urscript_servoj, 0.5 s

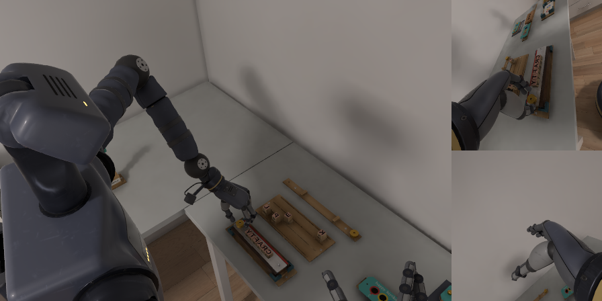R joints -22 35 38 142 -100 32 -118, 418 -277 1305, 50 87 3, 85 -50 20, 96, tips 15 -12 123, 21 106 124, 4 106 125, -13 107 122, -28 104 102. L joints 89 57 -147 112 -27 -15 105, 409 231 875, 4 -4 -100, -69 72 -6, 30, tips 15 -24 124, 24 -70 126, 7 -69 126, -10 -40 66, -22 -39 60. Torso joints 832. Camera 145 -516 1878, 24 70 -67, 90 -42 -12
servoj([-0.3836, 0.6034, 0.6608, 2.4815, -1.7377, 0.5632, -2.0531]) # right
rq_move(0) # right
set_thumb([0.015, -0.012, 0.123]) # right
set_index([0.021, 0.106, 0.124]) # right
set_middle([0.004, 0.106, 0.125]) # right
set_ring([-0.013, 0.107, 0.122]) # right
set_little([-0.028, 0.104, 0.102]) # right
servoj([1.5542, 0.9876, -2.5581, 1.9480, -0.4752, -0.2641, 1.8338]) # left
rq_move(174) # left
set_thumb([0.015, -0.024, 0.124]) # left
set_index([0.024, -0.070, 0.126]) # left
set_middle([0.007, -0.069, 0.126]) # left
set_ring([-0.010, -0.040, 0.066]) # left
set_little([-0.022, -0.039, 0.060]) # left
set_torso([0.832])

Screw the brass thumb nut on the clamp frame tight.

servoj([-0.3808, 0.6063, 0.6604, 2.4787, -1.7379, 0.5638, -2.0501]) # right
servoj([1.2377, 0.9941, -2.2245, 2.0978, -0.0605, -0.9517, 1.8622]) # left
rq_move(173) # left
set_little([-0.021, -0.039, 0.060]) # left
